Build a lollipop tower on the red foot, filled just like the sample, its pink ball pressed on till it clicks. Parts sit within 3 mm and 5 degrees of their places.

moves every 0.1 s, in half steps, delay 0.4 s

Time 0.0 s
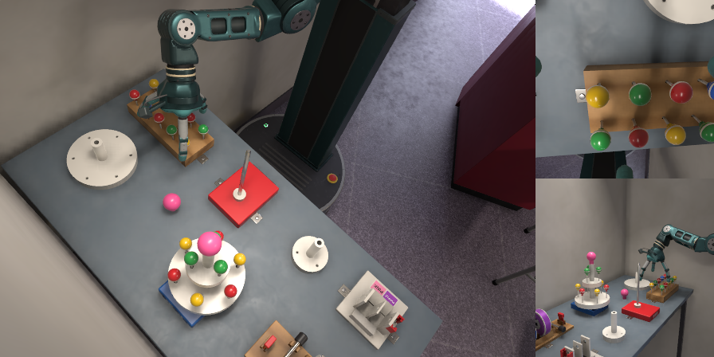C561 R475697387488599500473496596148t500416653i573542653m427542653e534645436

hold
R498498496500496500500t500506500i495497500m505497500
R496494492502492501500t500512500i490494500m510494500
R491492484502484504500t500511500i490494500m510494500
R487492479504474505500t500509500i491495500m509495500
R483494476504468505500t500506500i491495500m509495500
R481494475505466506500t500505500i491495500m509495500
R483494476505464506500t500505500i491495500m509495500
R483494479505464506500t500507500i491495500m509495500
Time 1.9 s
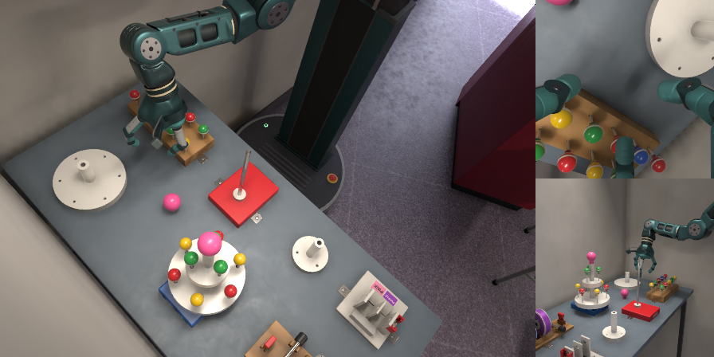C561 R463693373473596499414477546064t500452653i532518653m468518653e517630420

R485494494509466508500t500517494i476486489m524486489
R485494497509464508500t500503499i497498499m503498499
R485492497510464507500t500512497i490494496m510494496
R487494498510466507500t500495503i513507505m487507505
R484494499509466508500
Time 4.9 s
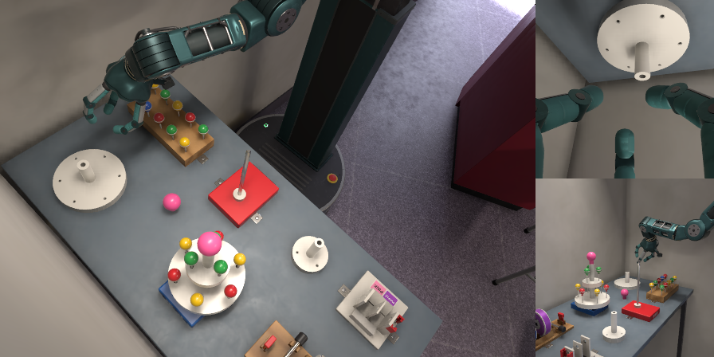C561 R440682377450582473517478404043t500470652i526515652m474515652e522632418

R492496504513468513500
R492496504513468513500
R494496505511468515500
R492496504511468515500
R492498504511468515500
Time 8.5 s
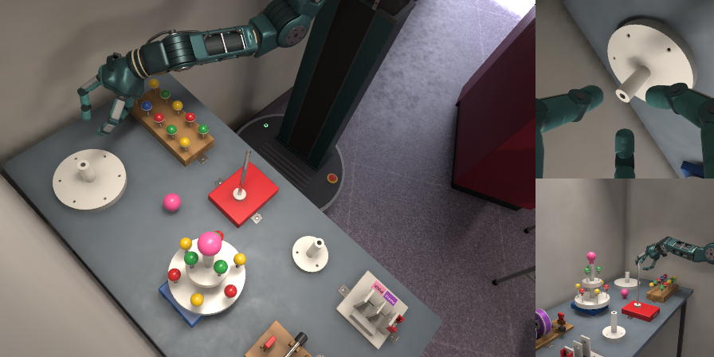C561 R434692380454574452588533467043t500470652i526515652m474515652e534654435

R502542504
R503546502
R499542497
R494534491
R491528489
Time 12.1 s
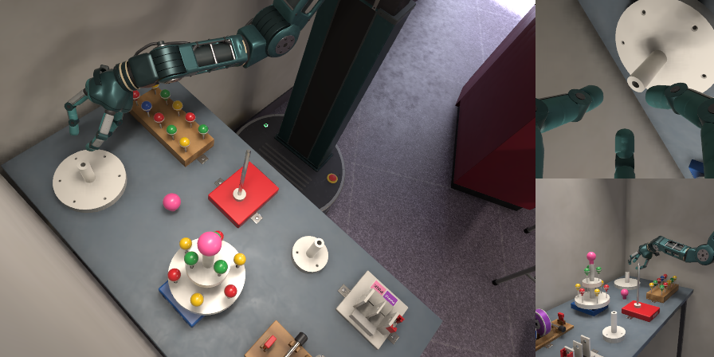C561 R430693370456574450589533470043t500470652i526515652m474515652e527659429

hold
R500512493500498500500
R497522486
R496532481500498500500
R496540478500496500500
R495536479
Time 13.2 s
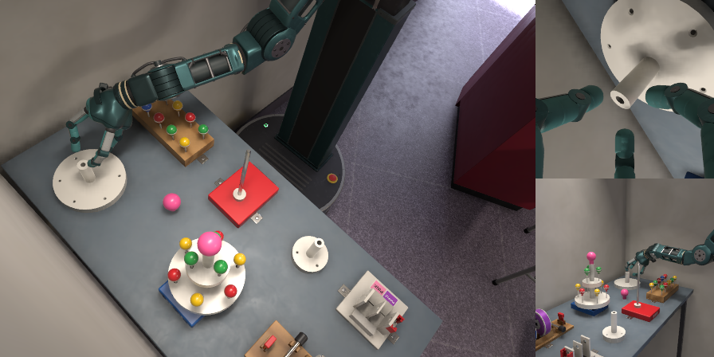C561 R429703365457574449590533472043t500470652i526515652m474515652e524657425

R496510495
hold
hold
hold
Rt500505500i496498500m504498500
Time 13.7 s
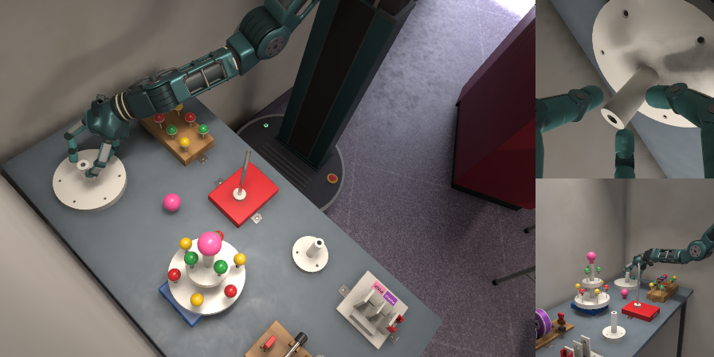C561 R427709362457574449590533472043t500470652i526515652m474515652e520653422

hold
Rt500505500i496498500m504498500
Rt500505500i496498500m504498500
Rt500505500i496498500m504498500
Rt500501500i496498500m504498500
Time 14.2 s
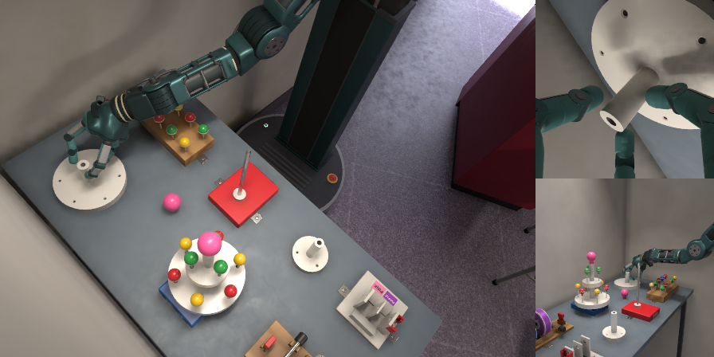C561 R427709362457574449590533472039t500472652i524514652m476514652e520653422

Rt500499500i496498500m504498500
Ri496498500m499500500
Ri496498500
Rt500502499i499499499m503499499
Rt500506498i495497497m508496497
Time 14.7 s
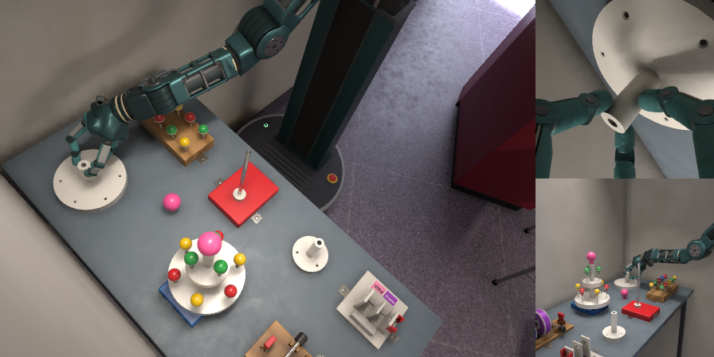C561 R427709362457574449590533472028t500477653i519511652m481511653e520653422

Ri496498498m507496498
R497496501503500499500
R497488501506500495500t500505498i495497498m507496497
R496478499511500491500t500506498i494497497m508495496
R496468499516500487500
R498464499517500485500t500508497m509494495
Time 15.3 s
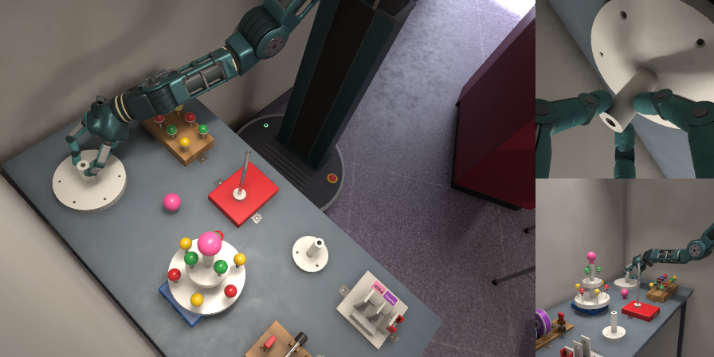C561 R427709362457575449590533472024t500478652i515509652m482510652e520653422

R501458498512500489500m510494495
R514458500506498495500t500509496m511493495
R538458502502494497500
R563454504500492500500m510493495
R578444503500492500500
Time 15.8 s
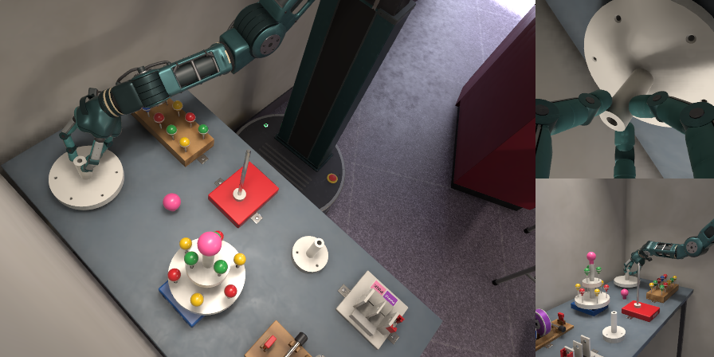C561 R426702362465584459593527476020t500478652i511507650m483510652e517649419

R586436498m510492494
R587434489500502500500m510492494
R588438485500504500500m510492494
R589442483500504500500i499499500m510492495
R591448487i499499500m510492494
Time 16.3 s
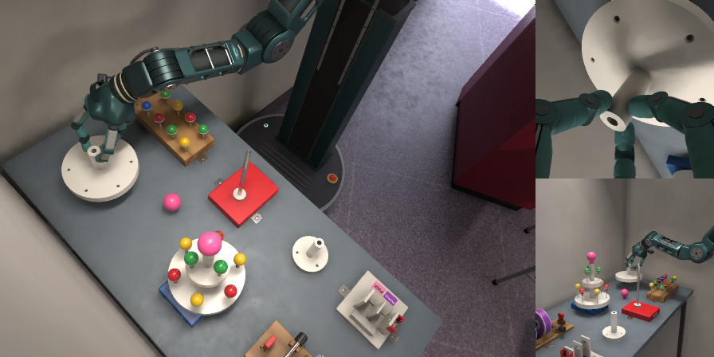C561 R441689363469586459595526481020t500479652i511507650m483510652e528658423

R593452491500498500500i499499500m510492494
R587460494m510491494
R571468495498496499500m510491494
R548484497498496499500m510491494
R527502499i499499500m509491494
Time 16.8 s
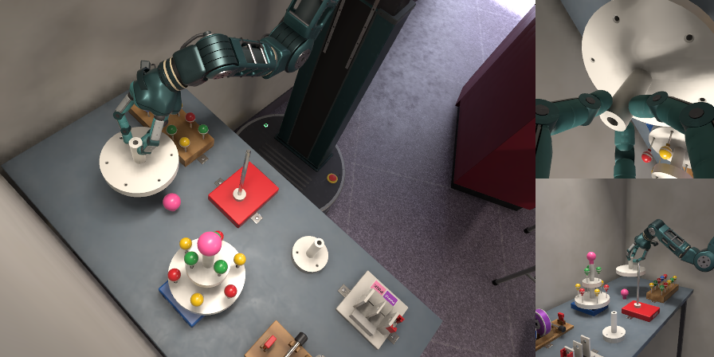C561 R466674360468586460594526480020t500479652i511507650m483510652e539663423

R513508499i500499500m509491494
R503504499i500499500m509491494
R500500500i500499500m509490494
Ri500499500m509490494
Ri500499500m509490494
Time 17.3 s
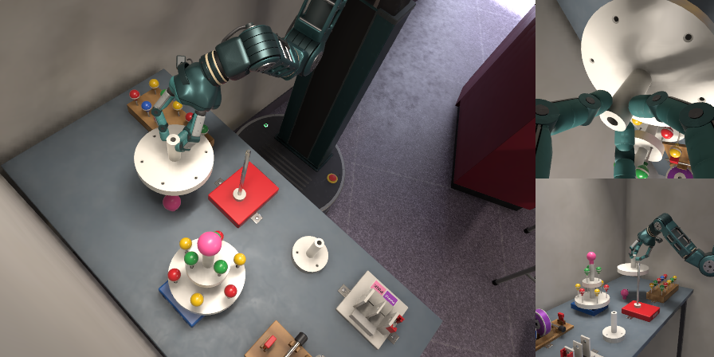C561 R480670359469586459595526482020t500479652i511507650m483510652e545664424

R500494500i500499500m509490494
R500480500i500499500m509490494e498482499
R500464500i500499500m509490494e500464500
R500456500i500499500m509490494e500456500
R502460501i500499500m509490494e502458501
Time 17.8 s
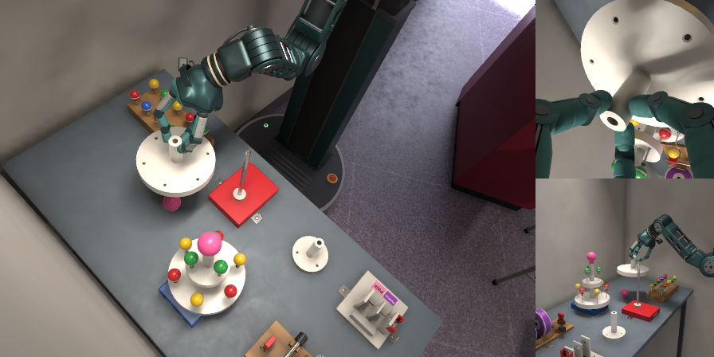C561 R480670359469586458595526482020t500479652i512507650m483510652e545664423

R502472501i500499500m509490494e501468503
Ri500499500m509490494
Ri500499500m509489494
Ri500499500m509489494
Ri501499500m509489494
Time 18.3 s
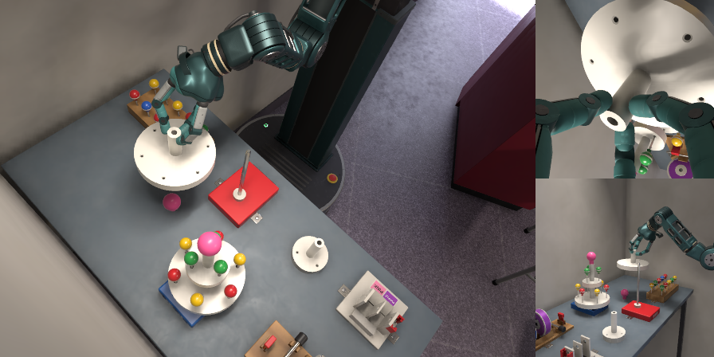C561 R480660359469585458595526482020t500479652i512507650m483510652e545654424

Rt499509496i501499500m509489494
R502492501i501499500m509489494
R504480501500498500500i500499500m509489494
R513464502i500499500m509489494
R530450501500498500500i500499500m509489494
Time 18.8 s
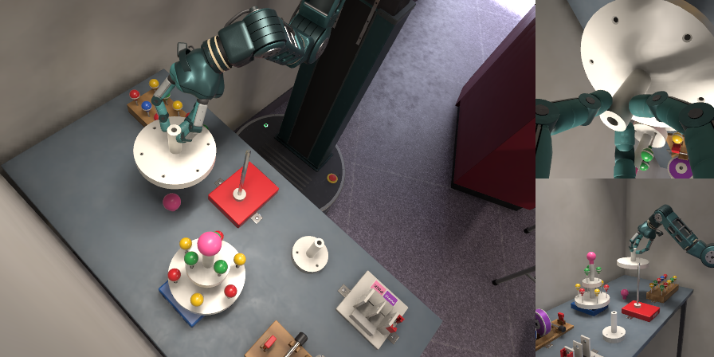C561 R480660359469586458595526482020t500479652i512507650m483510652e545654424

R549442499500496500500i500499500m509489494
R564440498i500499500m509489494
R575444496500496500500i500499500m509489494
R586460491500498500500i500499500m509489494
R588478488i500499500m509489494
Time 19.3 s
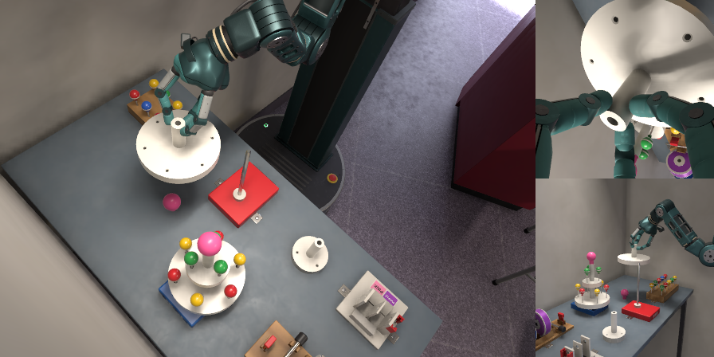C561 R485652359470585458595526484020t500479652i512507650m483510652e545653420

R582490490i500499500m509489494
R569500494i500499500m509489494
R550508498501498498500i500499500m509489494
R530516499i500499500m509489494
R512522501500498500500i500499500m509489494
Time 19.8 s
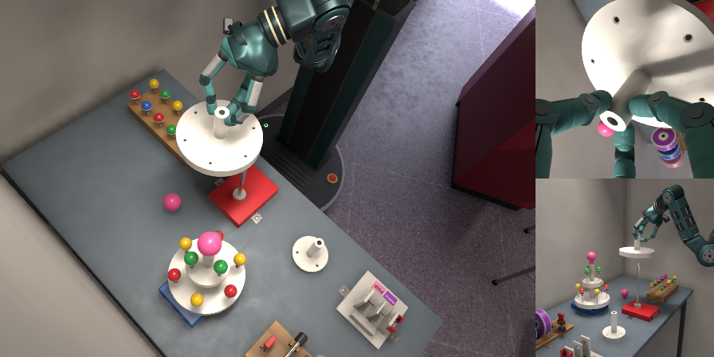C561 R507641357470585457595526485020t500479652i512507650m483510652e553652414

R504522501i500499500m509489494
R502512501i500499500m509489494
Ri500499500m509489494
Ri500499500m509489494
Ri500499500m509489494
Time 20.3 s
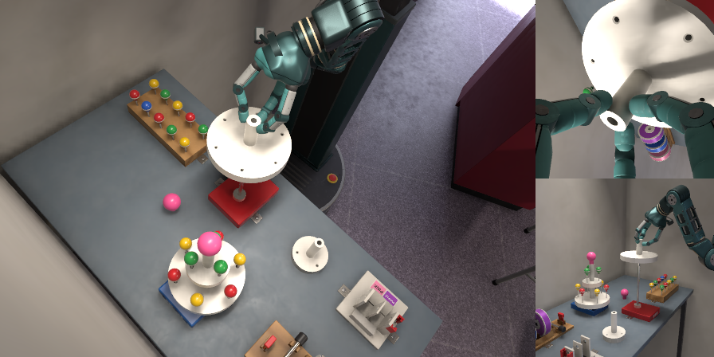C561 R516645356471585457596526487020t500479652i512507650m483510652e558654417

R499500502i500499500m509489494
R500506500i500499500m509489494
R502512501i500499500m509489494
R502514501i500499500m509489495
R502514501i500499500m509489495
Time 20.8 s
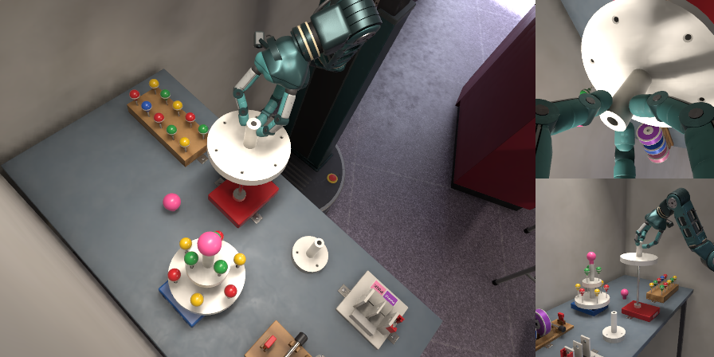C561 R516646356471586457596526487020t500479652i512507651m483510652e558654418

R500512500i500499500m509489494
R500510500i500499500m509489494
R500506500i500499500m509489494
Ri500499500m509489494
Ri500499500m509489494
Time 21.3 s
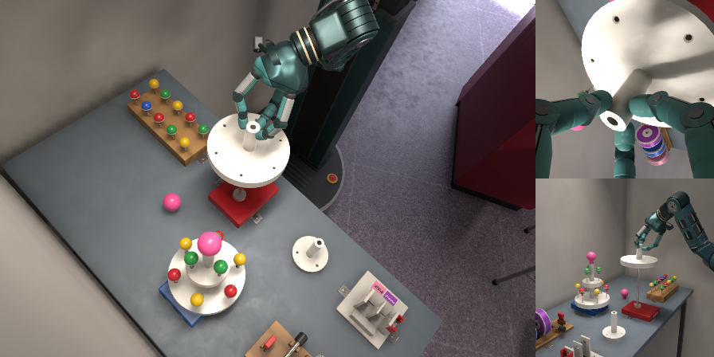C561 R517650356471585457596526487020t500479652i512507651m483510652e558655421

Ri500499500m509489494
R501504503i500499500m509489494
R501518503i500499500m509489494
R500536500i500499500m509489494
R500552500i500499500m509489494
R501564503500502500500i500499500m509489494
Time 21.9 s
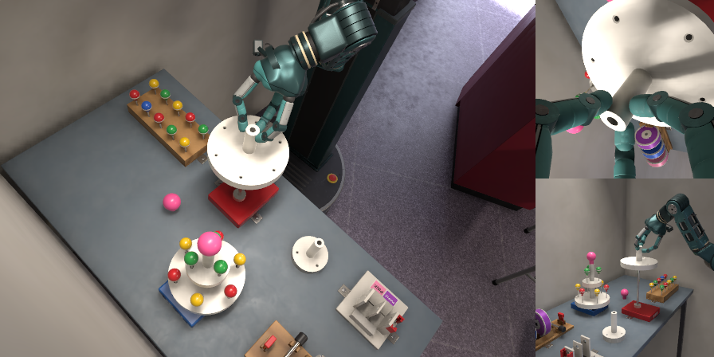C561 R517651356471585457596526487020t500479652i512507651m483510652e559656422

R501568503i500499500m509489494
R499568502i500499500m509489494
R499568502498502499500i500499500m509489494
R499568502i500499500m509489494
R499568502t499510496i500499500m509489494
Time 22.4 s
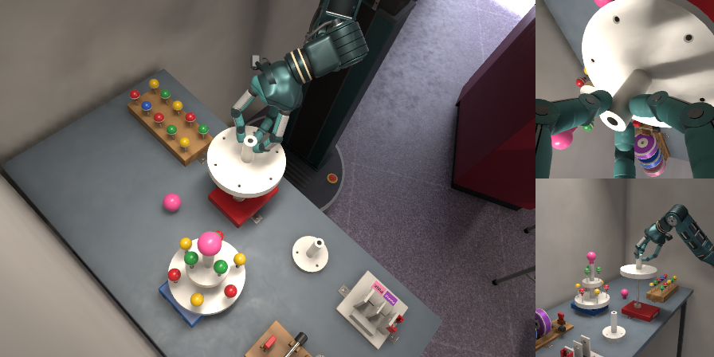C561 R517664356471586457596526486020t500479652i512507651m483510652e561659432

R499568502t499509496i500499500m509489494
R501568503500502500500i500499500m509489494
R502564501i500499500m509489494
R500552500i500499500m509489494
R499536502i500499500m509489494
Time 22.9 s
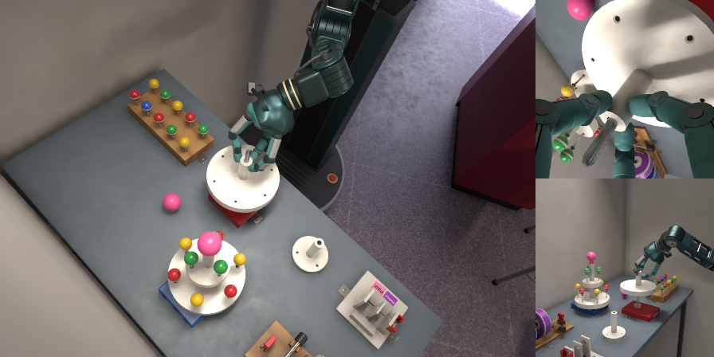C561 R517683356471585457596525485020t500479652i512507651m483510652e562661440

R499520502i500499500m509489494
R502512501t499510496i500499500m509489494
Rt499509496i500499500m509489494
Ri500499500m509489494
Ri500499500m509489494
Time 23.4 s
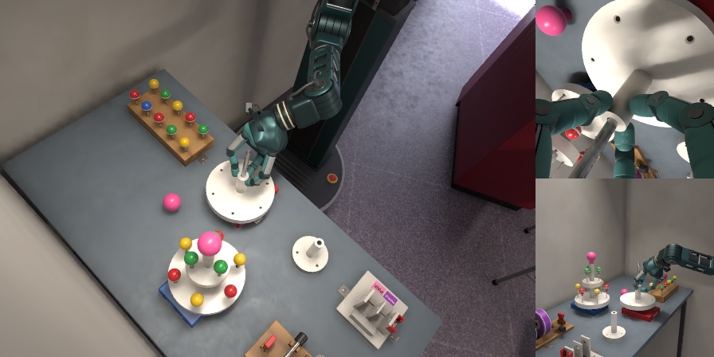C561 R517697356470586457595525484020t500479652i512507651m483510652e563661443

Ri500499500m509489494
R499500502i500499500m509489494
R499500502500498500500i500499500m509489494
R499500502500496500500i500499500m509489494
Ri500499500m509489494
Rt499509496i500499500m509489494
Rt499509496i500499500m510489494
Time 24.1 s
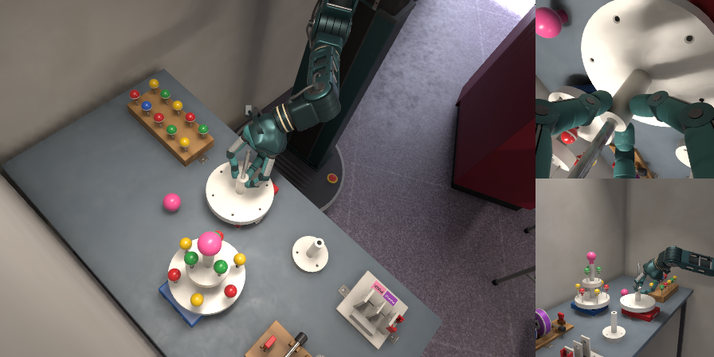C561 R517698356470585457595525484020t500479652i512507651m483510652e563661443

Rt499509496i500499500m510489494
Rt500506497m506493496
Rt500501499m502498499
Rt500499500i501500500m499500500
Rt500499500i502501500m499501500
Rt500498500i503502500m499501500
Rt500498500i503502500m498501500
Rt500496500i504502500m497502500
Rt500498500
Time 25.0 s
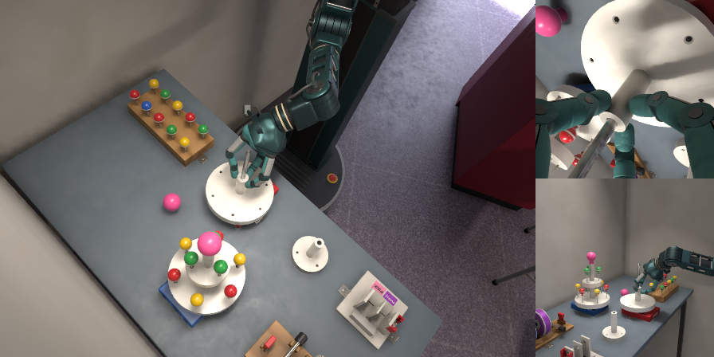C561 R517698357471586457596525486023t500477652i513507651m481511653e563661443

Ri506503501
Ri506503501
R502496501
R506482509
R510470517i502501501
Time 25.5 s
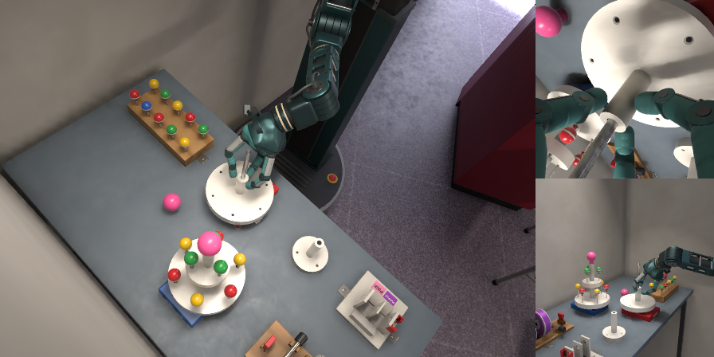C561 R517698357471586457596525486032t500474652i518510651m478513653e563661443

R511464522
R507468529502500501500
R492482540501504503500
R475498558502506504500
R459506574503510507500
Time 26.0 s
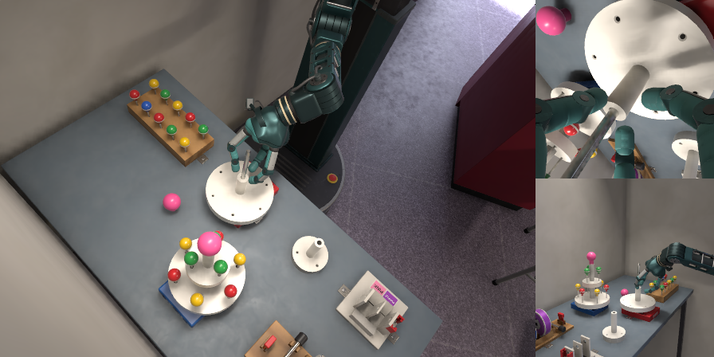C561 R518693360471585457596525486036t500474652i523513652m478513653e563662446

R447508585503512507500
R437512585503514507500
R430516581503516507500
R425518575504518508500
R423520571504520508500
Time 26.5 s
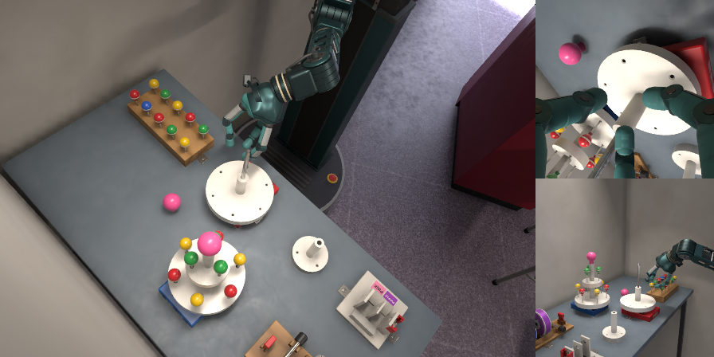C561 R510692377465585461593529480036t500474652i523513653m478513653e566662458

R422520572504522508500
R424518572505524506500
R432516565505524506500
R443516555504520505500
R458518537503514502500
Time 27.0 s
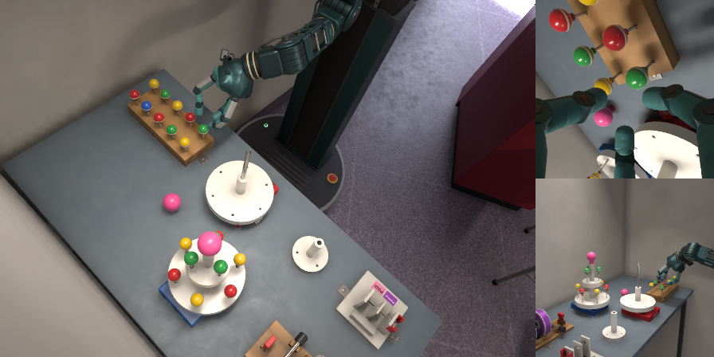C561 R490696398454584470587535466036t500474652i523513653m478513653e571661461

R472520517502508501500
R481524504
R487528498
R489526495
R491520496
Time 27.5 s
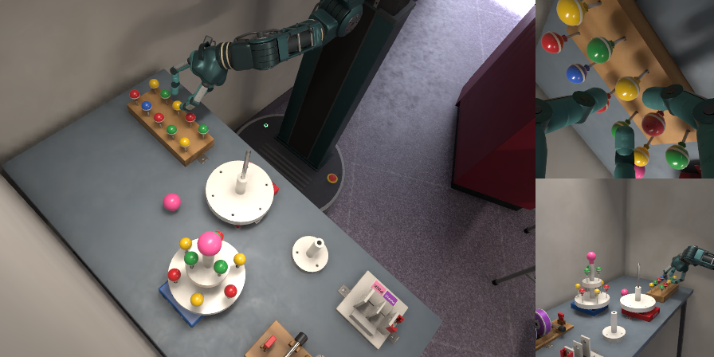C561 R476701410448583480580539454036t500474652i523513653m478513653e570662457

R497512498
R500504500
R500500500
hold
Rt500503501i496498500m504498500
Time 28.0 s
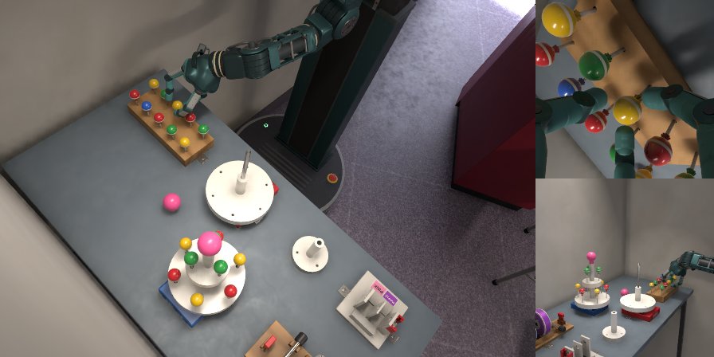C561 R473707410448583480580539454036t500474652i523513653m478513653e568662455

Rt500504501i495497500m505497500
Rt500505500
Rt500506500i495497500m505497500
Rt500506500i495497500m505497500
Rt500505500i499500500m505497500
Rt500503498i495497497m504498497
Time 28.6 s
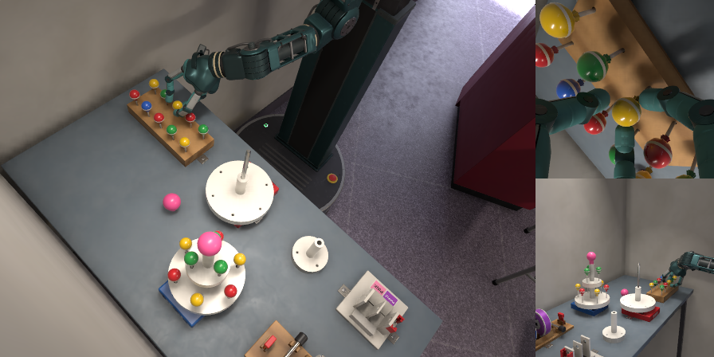C561 R473707410448583480580539454027t500478653i519511653m482511653e568662455

Rt500506496i491495495m508496495
R500496500i490494495m508495495
R500480500i491495496
R500464500
R500452500
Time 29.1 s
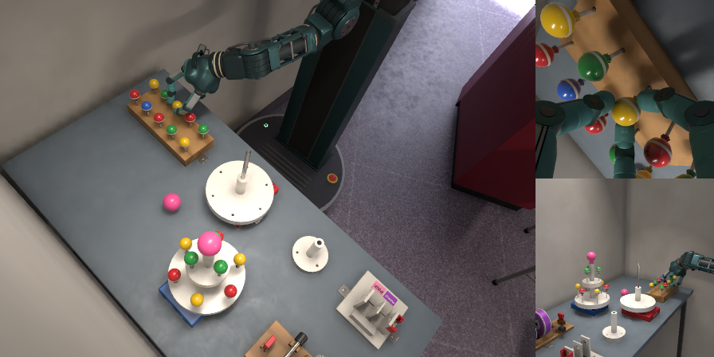C561 R473707410448583480580539454022t500481653i517510653m484509652e568662455

R506446499502498501500
R519438501502492501500
R537434499500484500500
R557432491500476500500
R571438478500470500500t500506498i490494496m509495496
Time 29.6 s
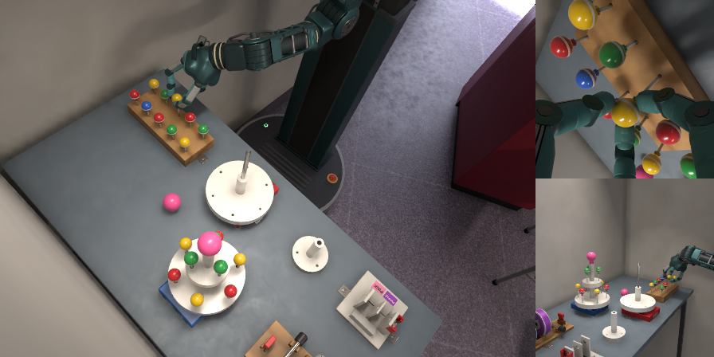C561 R473697410448583480580540454022t500481652i517510653m484509652e568662456

R577456458500470500500t500507497i489494495m510495495
R575478440500474500500t500508497i488493494m511494495
R565500426498480499500
R561518418498482499500
R562526416500482500500
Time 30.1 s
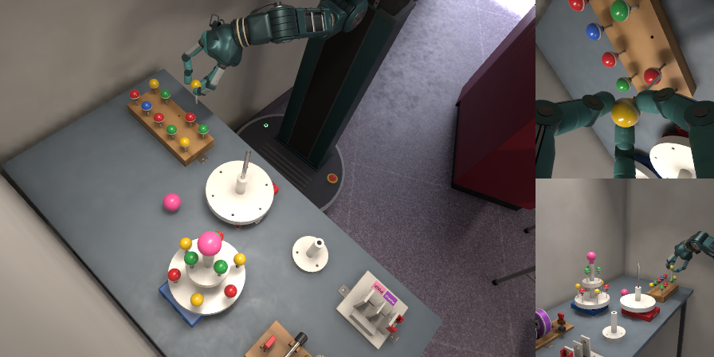C561 R489681405453583470588540473021t500481652i517510653m484509652e574661463

R564524420500482500500
R564522425499480497500
R560522434499480497500
R549520449498484499500
R535518463498488499500
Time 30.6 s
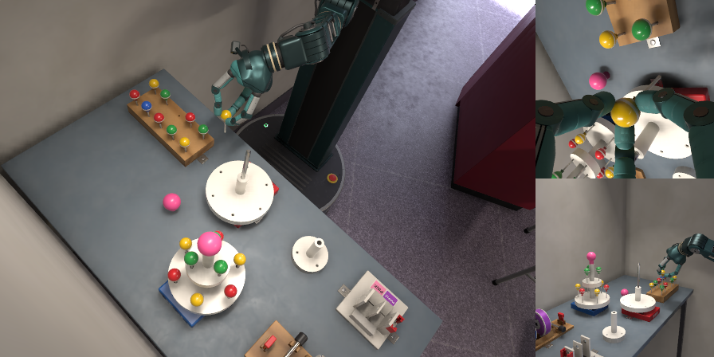C561 R507685383458583462591541489021t500481652i517510653m484509652e568661464

R518522481500492500500
R506522495
R502514501
hold
hold
